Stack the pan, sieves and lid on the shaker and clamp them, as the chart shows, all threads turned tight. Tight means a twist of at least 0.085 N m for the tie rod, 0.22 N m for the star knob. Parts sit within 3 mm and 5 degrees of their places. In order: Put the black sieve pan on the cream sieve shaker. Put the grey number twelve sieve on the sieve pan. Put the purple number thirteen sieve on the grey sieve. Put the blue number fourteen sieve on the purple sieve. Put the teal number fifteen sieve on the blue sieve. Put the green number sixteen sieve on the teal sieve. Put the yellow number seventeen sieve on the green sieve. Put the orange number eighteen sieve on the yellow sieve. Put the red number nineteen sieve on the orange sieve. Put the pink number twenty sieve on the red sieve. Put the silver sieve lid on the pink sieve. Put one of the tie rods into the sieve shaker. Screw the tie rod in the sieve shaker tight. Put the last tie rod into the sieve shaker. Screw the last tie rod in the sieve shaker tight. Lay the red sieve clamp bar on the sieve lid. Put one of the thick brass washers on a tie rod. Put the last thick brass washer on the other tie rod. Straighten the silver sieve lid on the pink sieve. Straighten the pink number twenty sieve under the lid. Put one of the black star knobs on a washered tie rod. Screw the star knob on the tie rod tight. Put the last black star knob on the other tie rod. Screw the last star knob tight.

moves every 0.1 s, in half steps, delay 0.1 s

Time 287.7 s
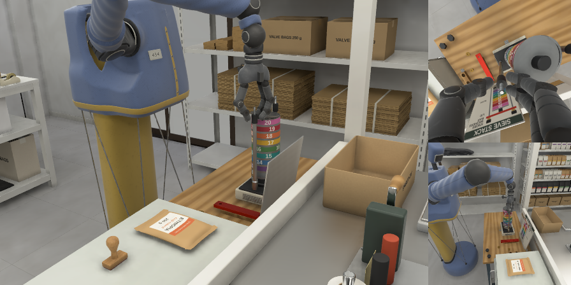C521 R527609611500600500585500553024t500476676i515521677m485524678e428493576

R502498502500406500500e502486508
R502498502500404502500i500503501
R502496502500404502500e504484510
R502496504502406500500i500501500
R500498504500406500500i500499500e502484510
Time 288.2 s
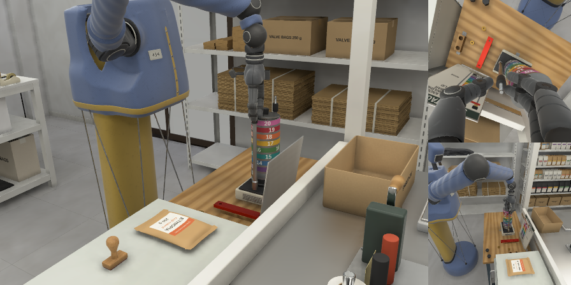C521 R527609611500600500511500599024t500476676i515524678m485520677e429488579

R500498504500404500500i500499500m500504502
R502498506500404500500m500505502e506482512
R502498506500404500500m500506502
R502498506500402500500m500505501e506482514
R502496506500402500500m500501500
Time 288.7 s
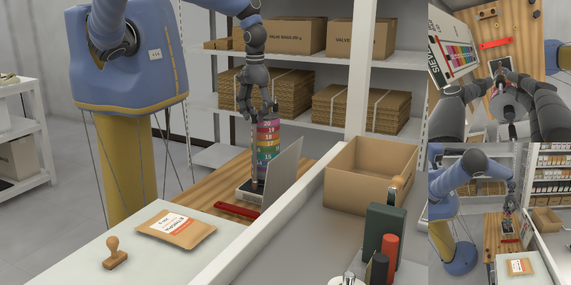C521 R528609611500600500429500570026t500476676i515523678m485525679e430483582

R500496504500402500500m500499499e504480516
R500496504502400500500m500498499
R500496506500400500500
R500496506500402500500e508478518
R498498506500402502500
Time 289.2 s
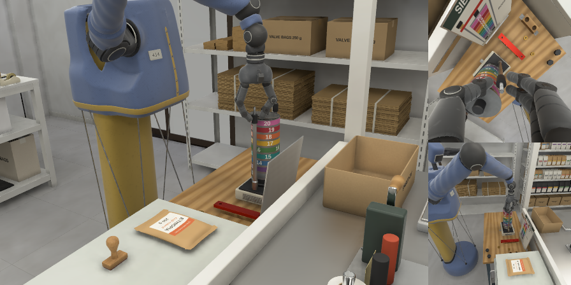C521 R528609612500600500401500484026t500476676i515523678m485524678e431477586

R498496506500400500500
R498498506502400500500t500499501e504480516
R498498504502404500500t500501501i500496500m500496500
R498496504500434500500t500503501i500494500m500495500
R498498504500466500500t500504501m500495500e500510494
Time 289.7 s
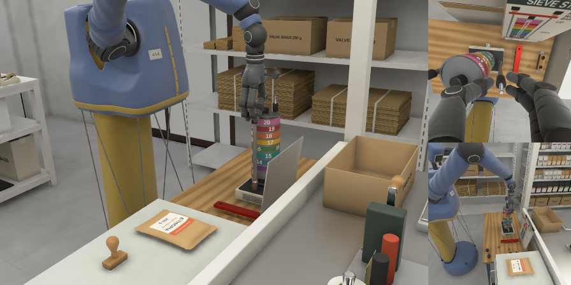C521 R528609612500600500451500413021t500478676i515522678m485522678e432469592

R500498504500486500500t500504501i500494500m500495500
Rt500499501i500494500m500495500
Ri500494500m500495500
Ri500499499m500495500
R500498504500506500500t500498500m500494500e500514488
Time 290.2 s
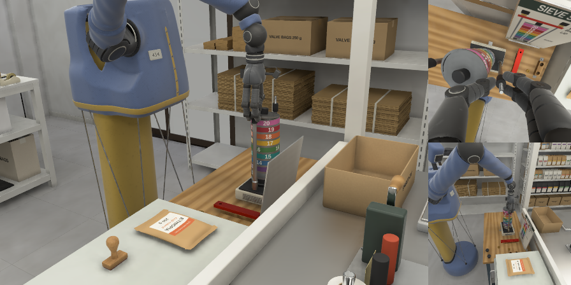C521 R528609612500600500460500408011t500482677i515515679m485516678e432470592

R500498504500538500500t500506498i500493497m500496498e498534474
R500498504498576500500t500513495i500487496m500491496
R502498502498596500500t500520491i500482493m500487493
R502498502498600500500e500530478
R500498502500600500500t500518492
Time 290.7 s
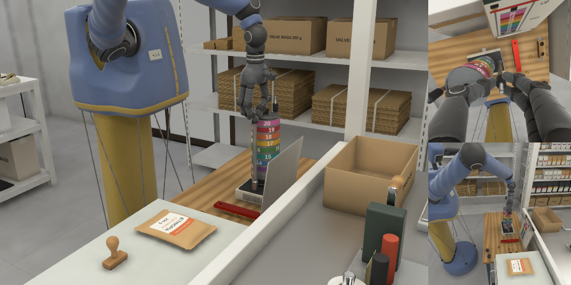C521 R528609612500600500417500444007t500484676i515514678m485513677e431476587

R500498502500600500500e498528480
R500498500498600500500
R500498502498600500500
R498498500498598498500e496526482
R498498500498596498500
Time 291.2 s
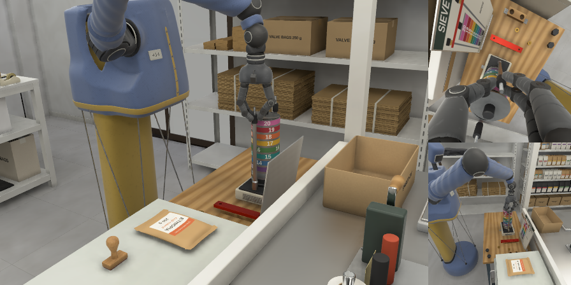C521 R528609611500600500410500543007t500484676i515514678m485512677e430484581

R496498502500596500500e498524486
R498498502500596500500
R496498502498596500500
R496498502498594500500e498522486
R496498502500594500500
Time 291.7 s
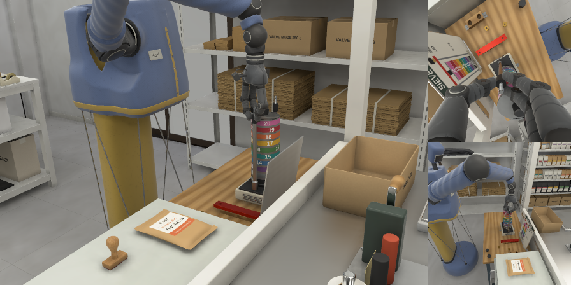C521 R528609611500600500469500595007t500484676i515514678m485512677e429489579

R496498504500596500500e498522488
R496498504498596500500
R496498506498594500500
R496498506498594498500e496520488
R496498506498594500500
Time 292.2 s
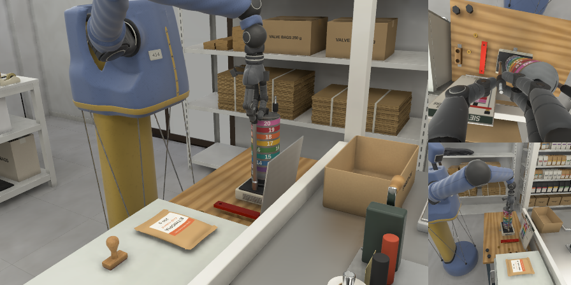C521 R527609611500600500555500583007t500484676i515514678m485512677e429494576

R498498506500594500500e500520490
R498498506500594500500
R498498506498596500500e500520490
R498498506498596500500
R500498508498594500500e502518492
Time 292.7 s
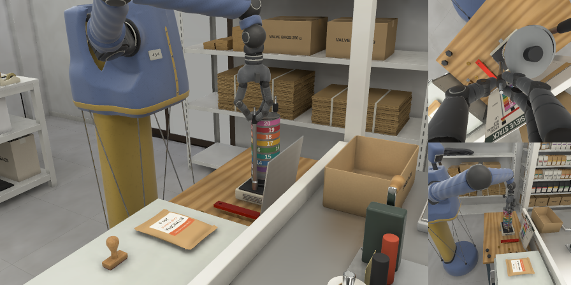C521 R527609611500600500600500509007t500484676i515514678m485512677e428498573

R500498506500594500500e502516494
R500498506500594500500t500516493i500485495m500490496
R500498506498572500500t500508497i500493498m500495498e502510496
R500498506498540500500t500499500i500501500m500501500e502494504
R500498506500516500500t500498500i500502500m500502500
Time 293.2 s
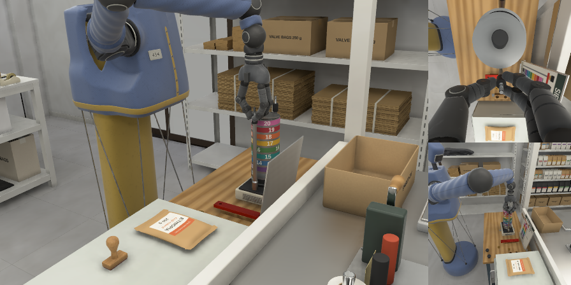C521 R527609612500600500578500437008t500483676i515514678m485513677e429501572

R500498504500504500500t500497500i500503500m500503500
Rt500496500i500503500m500503500
Rt500493500i500508500m500508500
Rt500495500m500509500
Rm500506500
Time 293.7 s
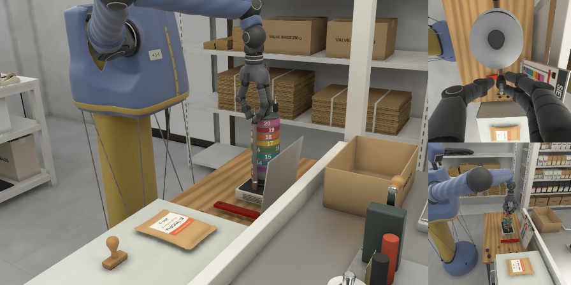C521 R527609612500600500575500434021t500477676i515521678m485519677e429500573

R498496504500498500500i500501500
R498496502500472500500
R498496502500434500500e498490504
R498496502500410500500m500500501
R498496502500404500500e500486506
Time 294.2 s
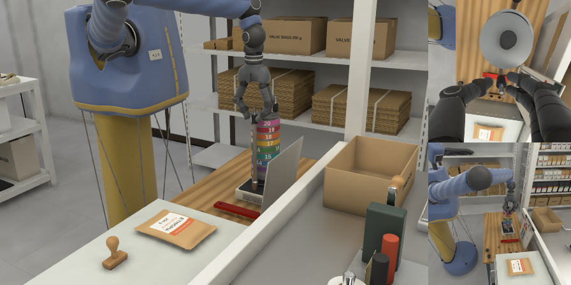C521 R527609612500600500592500462026t500475676i515523678m485524678e429499573

R500498502500406500500
R500498500500406500500e502486508
R500498502500406502500
R502498504500404502500i500501500e504486508
R502498502500404500500i500502500
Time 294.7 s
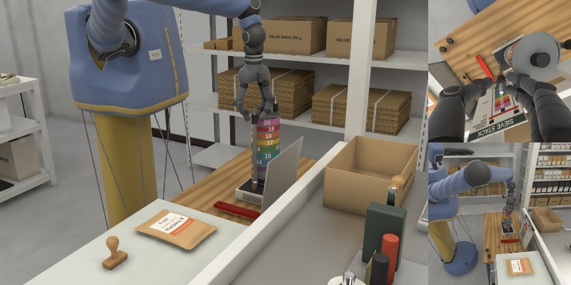C521 R527609611500600500588500548025t500475676i515521678m485524678e428494575

R500498502500406500500i500503500e500486506
R500498502502406500500
R502496502500404502500e504486508
R502498502500404500500i500500501e504484512
R502498504500406500500i500499500
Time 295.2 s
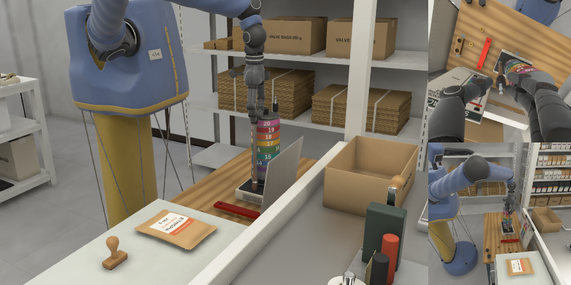C521 R527609611500600500516500599025t500475676i515524678m485521678e429489578

R500498504500406500500i500499500e504484510
R502496506500404500500m500504501
R502496504500404500500m500505501
R502498506500402500500m500505501e506482514
R500498504500402500500m500502500
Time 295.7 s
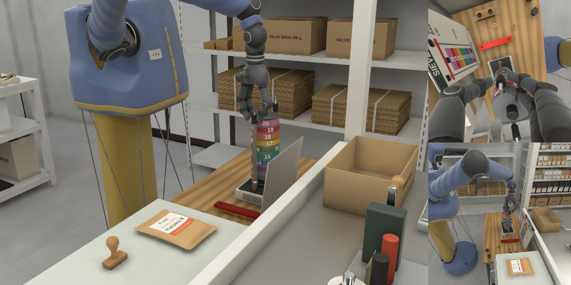C521 R528609611500600500433500574026t500475676i515524678m485524678e430484581

R500496506500402500500m500499500
R500496504500402502500e506480514
R500496504500400502500
R500496506502400500500e504478516
R500498508502402500500
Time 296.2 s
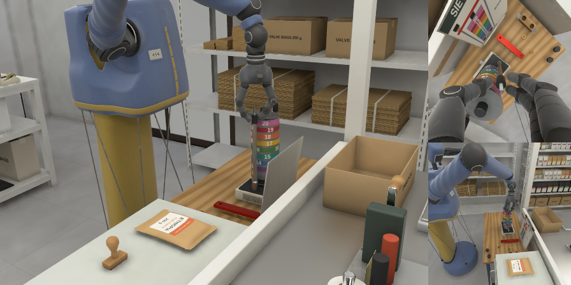C521 R528609612500600500401499489026t500475676i515524678m485523678e431477586

R498498506500402500500
R498496504500400500500e504480518
R496496504500400500500t500499501i500499500m500499500
R498498506500424500500t500503501i500495500m500494500
R500498506500458500500e502506496
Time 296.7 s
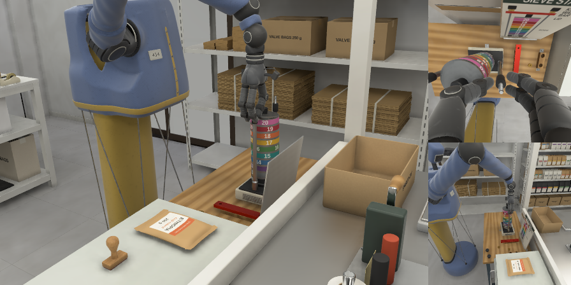C521 R528609612500600500448500415023t500478676i515523678m485523678e432471591

R498498504500482500500t500503501i500495500m500494500
Rt500503501i500495500m500494500
Rt500504501i500495500m500494500
R500498504500500500500t500499500i500495500m500494500
Rt500506498i500496499m500495498
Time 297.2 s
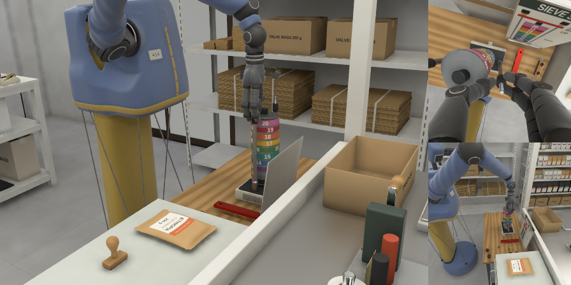C521 R528609612500600500459500409011t500482677i515517679m485515679e432471591

Rt500516493i500488495m500487494
R502498502500526500500t500526487i500481491m500481490e500528478
R502496502500566500500t500527486i500479490m500480490
R502496500500592500500t500527486i500478490m500480491
R500496500498600500500
R500496500498600500500e498526482
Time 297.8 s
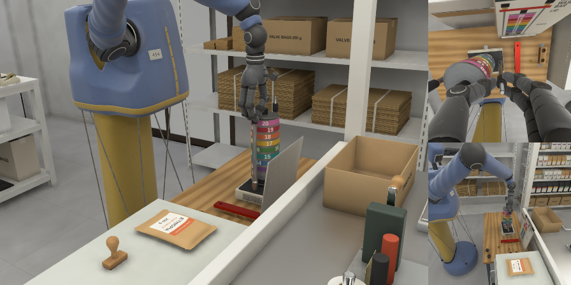C521 R528609612500600500426500433006t500485676i515515678m485512677e431477586

R500496500498600500500
R500496500498600500500
R498496500498600500500e498526482
R498496500500600500500
R496496502498598500500e496520486
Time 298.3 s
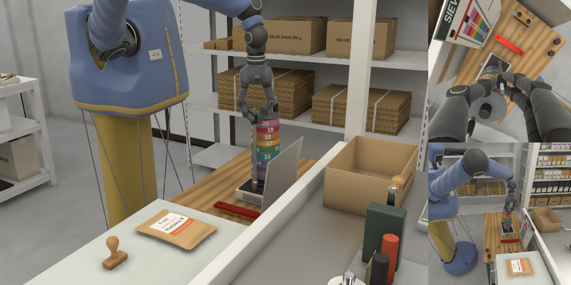C521 R528609611500600500402500520005t500485676i515514678m485511677e431483582

R496496502498596500500
R496496502498594500500
R496496502498594500500e496522486
R496496504498594500500
R496496504498596500500e498520488
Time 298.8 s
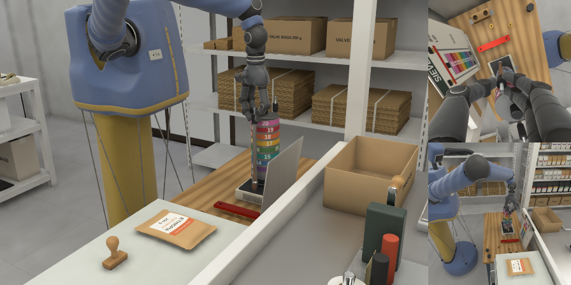C521 R528609611500600500456500590005t500485676i515514678m485511677e429489578

R496496506500594500500
R496496506500594500500e498522488
R496496506498596500500
R496496508498594500500e500520490
R498496508498594500500e500518490
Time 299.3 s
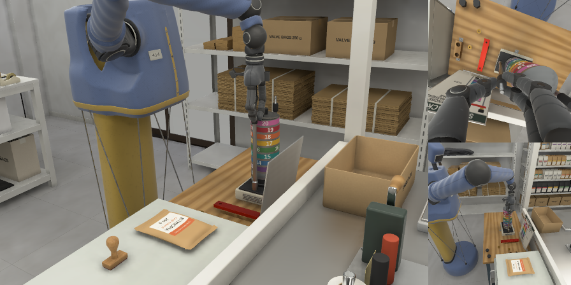C521 R527610610500600500543500590005t500485676i515514678m485511677e429494575

R498496508500596500500e498518490
R498496508500596500500e500520490
R500496508498596500500e502520492
R500496506498596500500i500483492m500477490e502520492
R502496506500596500500
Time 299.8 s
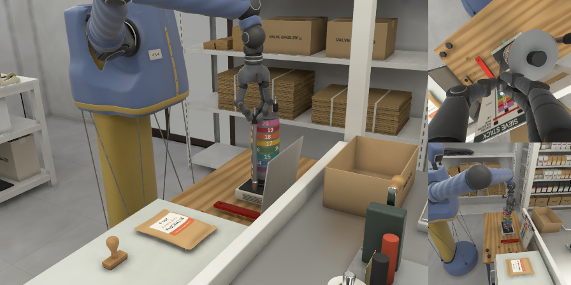C521 R527610611500600500597500524005t500485676i515510677m485515678e429498573

R502496504500598500500e502520492
R502496502500598500500i500489494m500473488
R502494502500582498500i500492495e500510496
R502494500500550500500e498494502
R500494500500524500500i500497497m500471486
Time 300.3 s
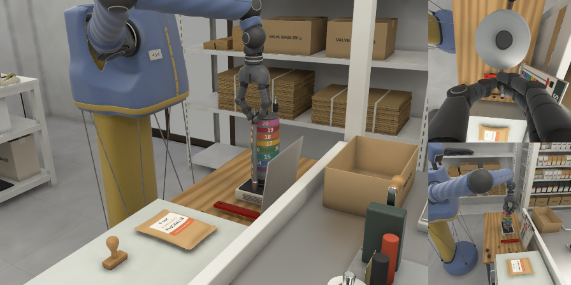C521 R527610613500600500582500442001t500487675i515502674m485517679e429502572

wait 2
Rt500520490i500498498m500475489
Rt500508497i500499500m500490497
Rt500499500i500501500m500501500
Rt500498500i500502500m500502500
R500494498t500497500i500504500m500503500
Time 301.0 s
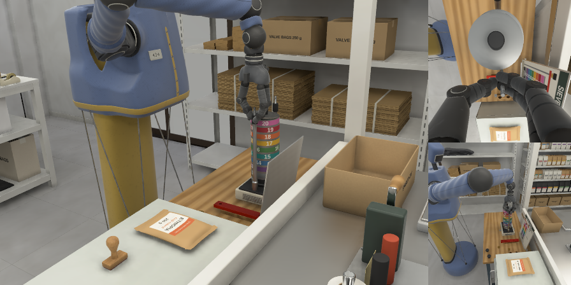C521 R527610613500600500575500434003t500485676i515502674m485520679e429501573

Rt500497500i500506500m500503500
Rt500489500i500521503m500509499
Rt500489500i500527504m500505499
Rt500493500i500530504m500503499
Ri500521503
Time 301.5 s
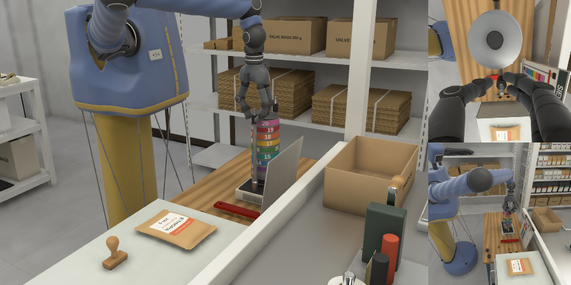C521 R527609612500600500575500434027t500474676i515521676m485527678e429501572

Rt500500501i500503501m500499500
Ri500495501
Ri500492500
hold
hold
